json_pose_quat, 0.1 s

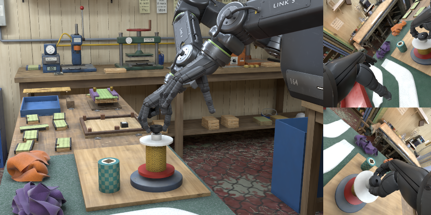R 534 -85 165, 0 0 -100, 99 -15 0, 31, tips 12 18 104, 20 62 105, 5 61 105, -8 34 48, -18 33 43. L 535 137 266, 0 0 -100, -94 34 0, 81, tips 13 10 103, 18 -89 104, 3 -90 105, -11 -90 102, -24 -88 86. Base. Camera 852 909 459, -31 -92 -22, -95 32 0
{"right": {"position": [0.534, -0.085, 0.165], "rotation": [0.002, 0.759, 0.651, -0.001], "gripper": 0.031, "thumb": [0.012, 0.018, 0.104], "index": [0.020, 0.062, 0.105], "middle": [0.005, 0.061, 0.105], "ring": [-0.008, 0.034, 0.048], "little": [-0.018, 0.033, 0.043]}, "left": {"position": [0.535, 0.137, 0.266], "rotation": [0.000, 0.575, -0.818, 0.001], "gripper": 0.081, "thumb": [0.013, 0.010, 0.103], "index": [0.018, -0.089, 0.104], "middle": [0.003, -0.090, 0.105], "ring": [-0.011, -0.090, 0.102], "little": [-0.024, -0.088, 0.086]}, "base": [0.000, 0.000, 0.000]}

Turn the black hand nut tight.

{"right": {"position": [0.534, -0.086, 0.166], "rotation": [0.002, 0.550, 0.835, -0.001], "gripper": 0.039, "thumb": [0.013, 0.012, 0.104], "index": [0.020, 0.065, 0.105], "middle": [0.005, 0.067, 0.105], "ring": [-0.008, 0.033, 0.052], "little": [-0.018, 0.033, 0.046]}, "left": {"position": [0.535, 0.135, 0.266]}}
